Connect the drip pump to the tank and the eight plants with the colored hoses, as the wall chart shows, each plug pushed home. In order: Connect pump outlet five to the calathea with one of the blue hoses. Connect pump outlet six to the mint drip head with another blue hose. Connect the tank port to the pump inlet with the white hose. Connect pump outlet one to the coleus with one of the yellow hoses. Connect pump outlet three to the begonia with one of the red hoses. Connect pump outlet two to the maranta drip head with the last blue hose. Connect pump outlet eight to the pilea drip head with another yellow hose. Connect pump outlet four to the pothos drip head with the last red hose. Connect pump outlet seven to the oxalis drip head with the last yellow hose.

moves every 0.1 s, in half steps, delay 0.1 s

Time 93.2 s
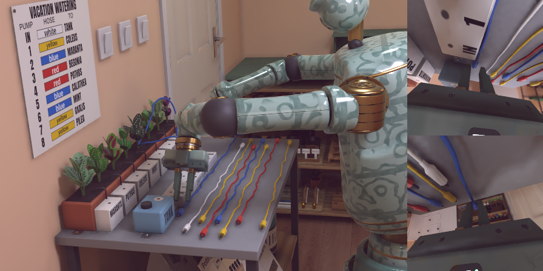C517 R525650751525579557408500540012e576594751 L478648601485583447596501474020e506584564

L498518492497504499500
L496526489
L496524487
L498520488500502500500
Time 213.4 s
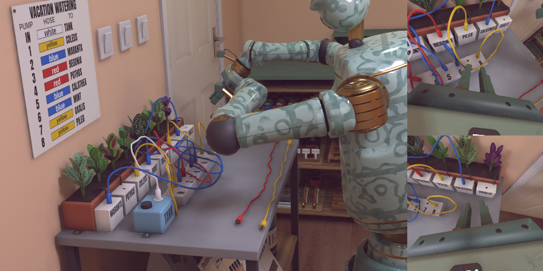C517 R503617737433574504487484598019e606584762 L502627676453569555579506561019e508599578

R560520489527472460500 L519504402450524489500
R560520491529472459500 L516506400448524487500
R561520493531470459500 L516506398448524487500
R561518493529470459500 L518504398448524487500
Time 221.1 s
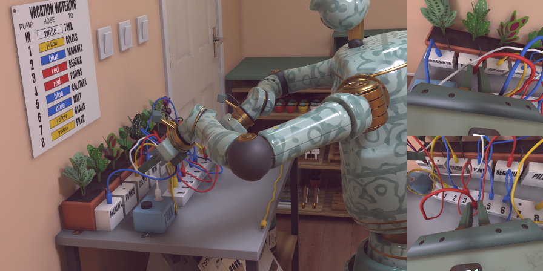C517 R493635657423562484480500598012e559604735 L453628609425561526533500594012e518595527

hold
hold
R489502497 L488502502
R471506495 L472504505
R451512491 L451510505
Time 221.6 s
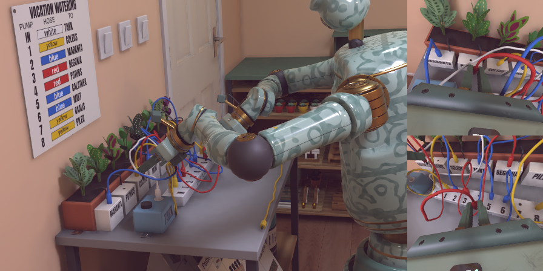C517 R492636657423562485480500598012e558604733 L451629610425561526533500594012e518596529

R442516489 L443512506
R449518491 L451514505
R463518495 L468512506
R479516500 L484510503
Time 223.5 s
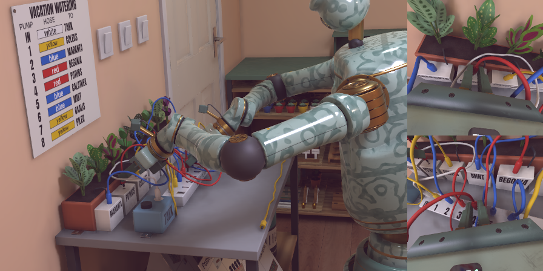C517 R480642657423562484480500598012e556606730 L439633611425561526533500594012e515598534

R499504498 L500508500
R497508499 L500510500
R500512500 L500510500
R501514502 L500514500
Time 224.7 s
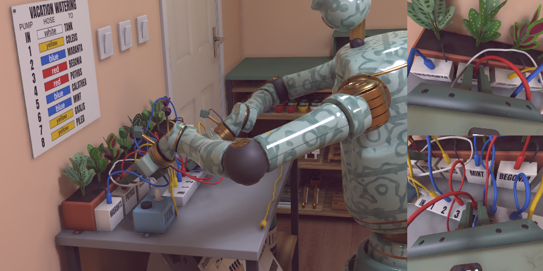C517 R480645657421560485480499598012e557609729 L439637611424559527533500594012e516601534

R499538498 L498540501
R494504500499500498500 L494506500499500498500
hold
hold
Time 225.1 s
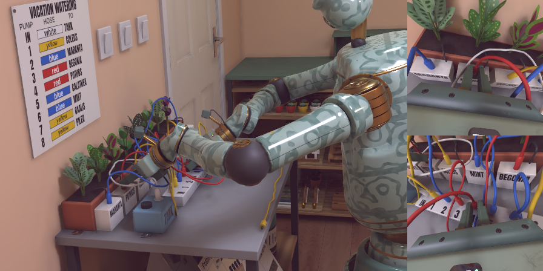C517 R480645657421559484480499598012e557609730 L439637611423558527533500594012e516601533

hold
hold
hold
R496502499 L496502499
R496500499 L496498499
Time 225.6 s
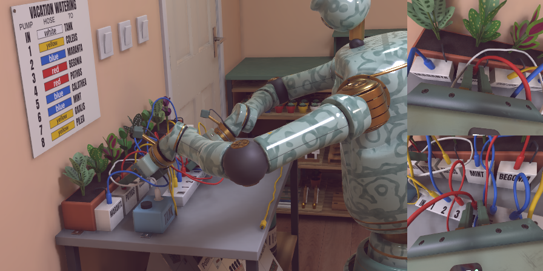C517 R480645657421559484480499598012e557609730 L439637611424559527533500594012e516601534

R496498499
hold
hold
R500500500500500500500 L500500500500500500500
hold
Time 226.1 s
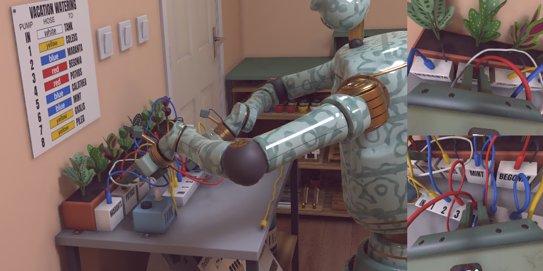C517 R480645657421560485480499598012e557609730 L439637611424559527533500594012e516600534

hold
hold
R500500500500500500510 L500500500500500500510
R500500500500500500507 L500500500500500500507
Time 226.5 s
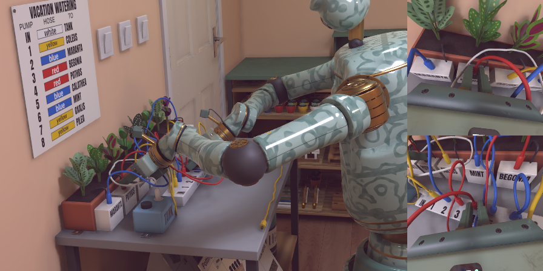C517 R480645657421560485480499598012e557609730 L439637611424559527533500594012e516600533

hold
hold
R504496501 L504494499
R511484503501500502500 L511482494501500502500
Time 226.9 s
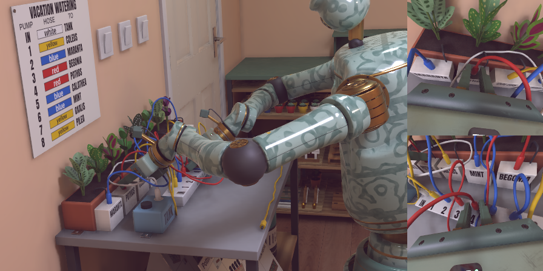C517 R479645657421560485480499598019e557609730 L439637611424559527533500594019e516600534

R527466506 L524466488
R549444509 L547444483
R566428515502498499500 L564430477497500499500
R574430522506496494500 L574430476492504496500
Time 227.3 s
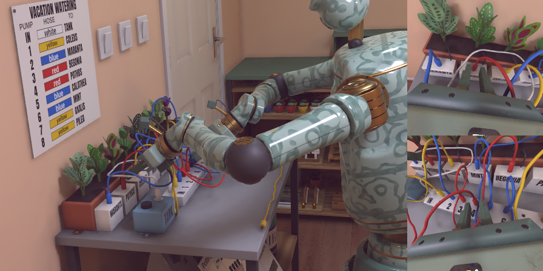C517 R487637659421559484480499598019e559606733 L446629608424559527533500594019e518598529

R575446531512492486500 L574448476484512490500
R569468539521486479500 L572474477474520483500
R565488544525482473500 L569496478466524479500
R562502550530478467500 L567508481461528477500
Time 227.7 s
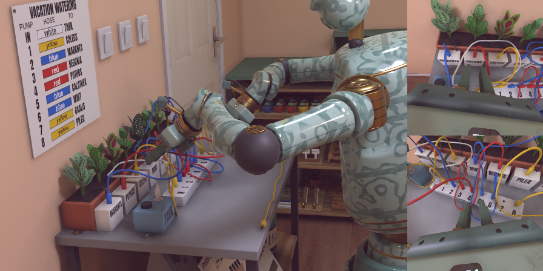C517 R502627666429569485472491596019e563595741 L461620603431568526543510590019e521590522

R561506552531476465500 L567512479459530475500
R561504554533478464500 L567514479459530475500
R562504556533478464500 L567514479459530475500
R562504556531476465500 L567512479458530474500
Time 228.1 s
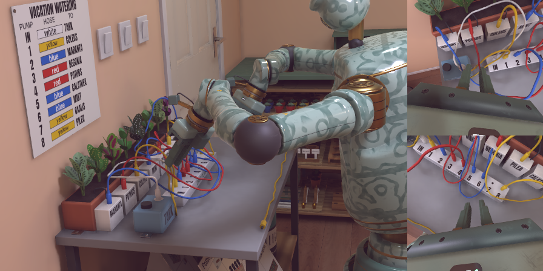C517 R516629678452588494452479585019e570583748 L476623599450585515566526571019e521583521

R562504556531476465500 L566512477458530474500
R562502556533478464500 L565510475457530476500
R562500558533478464500 L567510474457530476500
R561500558533476466500 L567508474458528474500
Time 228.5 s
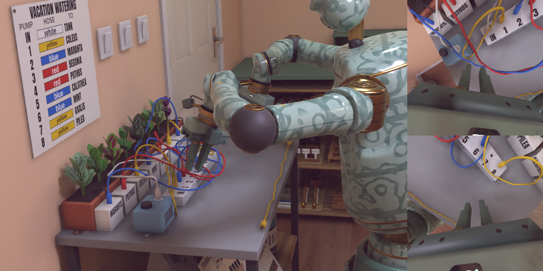C517 R528629690474596508433476571019e574576751 L490625594467594497583531546019e519578525

R561500558533476464500 L565508475458528474500
R561498558533478464500 L565508473456530474500
R561500558531478465500 L565508475457530476500
R561506558531478467500 L566512477459530475500
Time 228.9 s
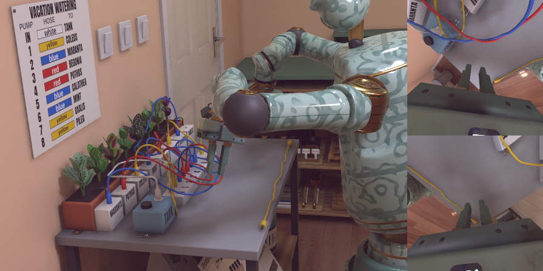C517 R539629700492597525419479555019e576571751 L502627589479595477594526522019e517573529

R562516556533476464500 L569522478458530474500
R561532552533476464500 L570538482456530474500
R560546550531478465500 L571552486459528475500
R560558550531478467500 L572562488461528477500
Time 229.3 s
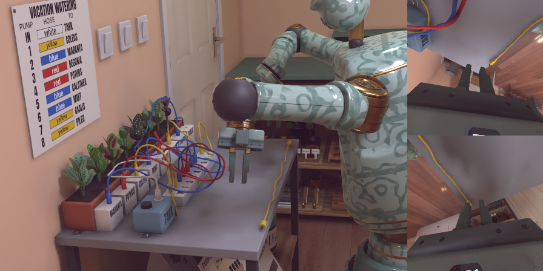C517 R552634711509589546408490537019e577569751 L516633585487587453599512495019e513569540

R556560549529480472500 L565562486464526480500
R546552546521484479500 L550554478472520484500
R534538540512490486500 L530540476484512488500
R519522527 L514524479494506494500
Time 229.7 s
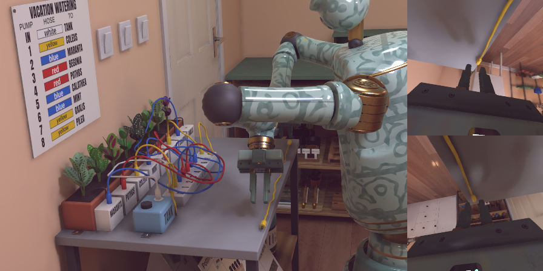C517 R563647723518576563403503524019e575577751 L528646581489575435597494477019e507576556

R509512516503498497500 L503512484
R504504507 L501504491500500500500
hold
hold
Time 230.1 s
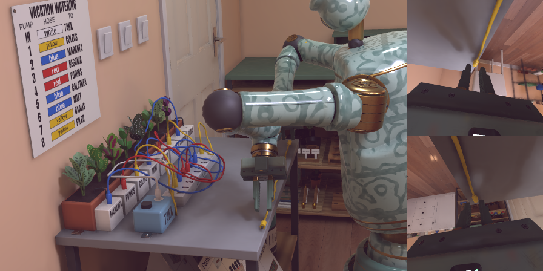C517 R564649725518575564403504523019e577578752 L528648579489575434597493476019e507578555

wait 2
R502504506500502500500 L498504494
R504508511 L498510488498498501500
R505514517502504499500 L500516481
R507520521 L499520477497498499500
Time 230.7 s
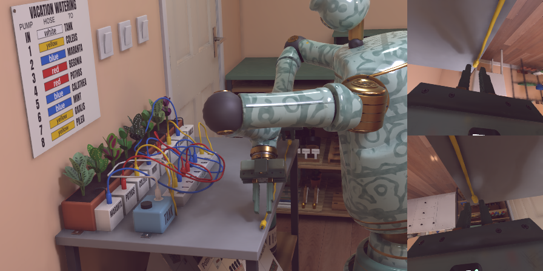C517 R565650727519574564403504525019e579580753 L528650577490574434597493477019e507579553

R508520518501502502500 L500522479499498498500
R507518515 L499520484
R502512508 L499514490
R501508504 L499508496
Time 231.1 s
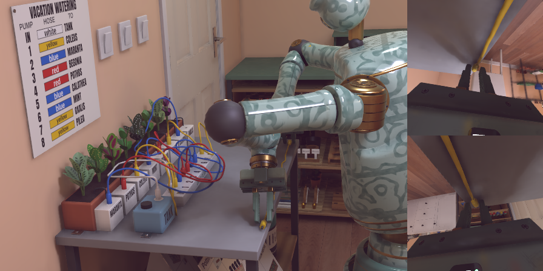C517 R566654730520574564403503525019e582583755 L527654573491574433597492478019e508583549

hold
hold
R502502499500500500481 L502500499500500500481
hold
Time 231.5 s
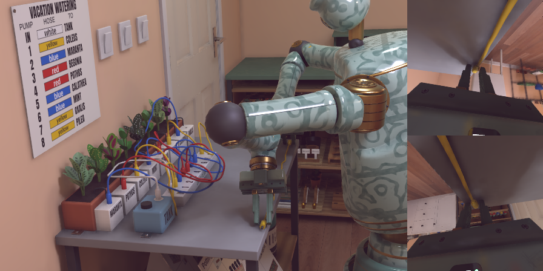C517 R566655731519574564403503525018e582583755 L527654573491574433597493478019e508584549

hold
hold
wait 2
R498492501 L499492504
R492480502 L497480511
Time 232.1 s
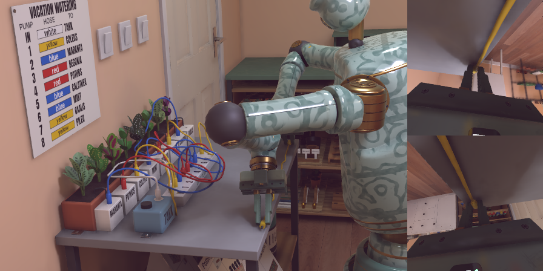C517 R566655730519574564403503525012e582583755 L527654573491574433597492478012e508584549

R480462504497504505500 L494462527505498503500
R470448503495510510500 L491448545512494505500
R456438506490518520500 L487440565521488506500
R444436507486526530500 L482438581530484509500
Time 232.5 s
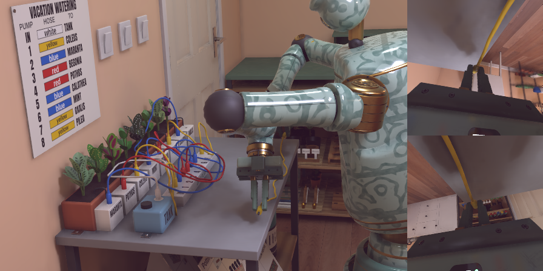C517 R561646731519577561405499530012e584579756 L526646580491577437598496481012e508577552

R435436508482530535500 L479436593535480512500
R432436509481530538500 L478436595537480511500
R432436509481532540500 L478438597540480513500
R429438508481532540500 L477440600542480512500
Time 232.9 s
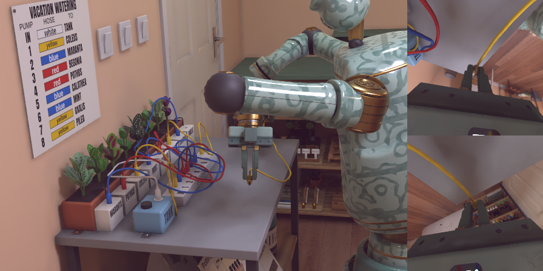C517 R545631733507589545418480554012e593572759 L521631602491591461600508497012e509567555

R429446508481532540500 L475448600542478512500
R427456509479532540500 L474456603540478513500
R426470511479532540500 L475470605540480514500
R426480511479532540500 L475480605542480514500
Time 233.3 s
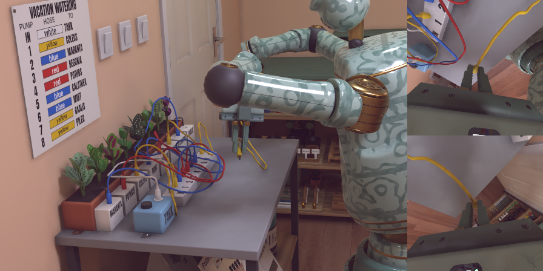C517 R530621735490594531441469575012e595572759 L516621623487598486598515515012e508565561

R423486510481532540500 L475488605542478514500
R423486510481532540500 L475490605542478514500e491540537
R423488510480532542500 L475490605542480514500
R423488510480532542500 L473488605542480514500
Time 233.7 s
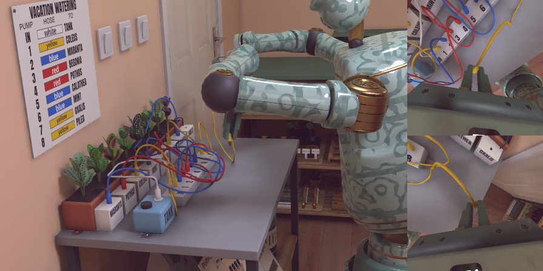C517 R514618737470593522470469590012e594575759 L510619645478597512592517534012e507572569

R424488512480532542500 L473486605542478514500
R426488511479534540500 L472488603544478513500
R430494512481532540500 L472496597542480514500
R436504510481530540500 L474510584540480513500
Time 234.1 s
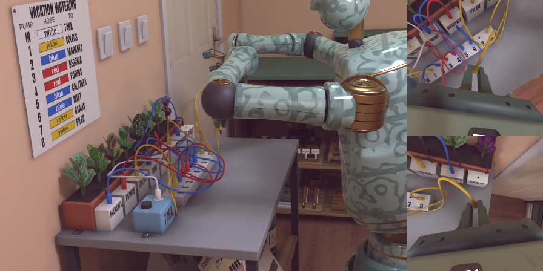C517 R500616740452586519497477597012e592577759 L505616664468589532585513550012e506577576

R448522508482528537500 L477534566538482513500
R460540506484526535500 L479556547535484512500
R470552505484524530500 L482572529533484511500
R478554503487520525500 L485574519528486510500
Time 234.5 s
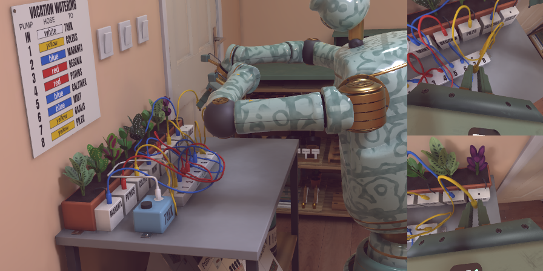C517 R488623743435573521523493597012e592585759 L499626677455574549576504565012e507593581

R488542502492516519500 L491558511519490508500
R494528500495510512500 L495538506512494505500
R499514498498504507500 L498520501507498502500
R501506497499500503500
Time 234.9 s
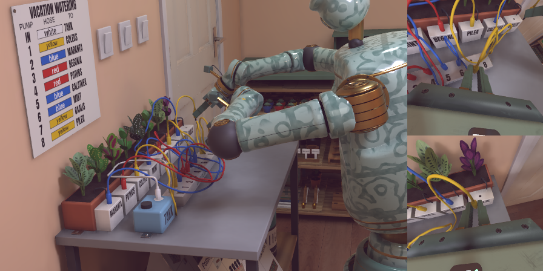C517 R486629743429567523531500595012e592589759 L498635679450567554573500568012e509603579

L502502499
hold
L502500499
hold
hold
